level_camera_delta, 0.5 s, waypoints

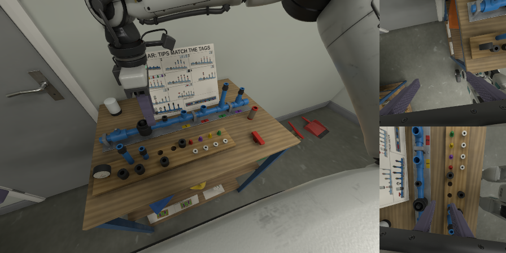R -123 280 288, 1 100 0, 23 0 -97, 40. L -444 276 38, 0 100 0, 95 0 31, 128. Base. Head -18 49. Camera 466, 0 75 66, 100 0 0

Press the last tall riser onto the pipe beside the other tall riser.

R403531426500500501500 L500500500500500500500
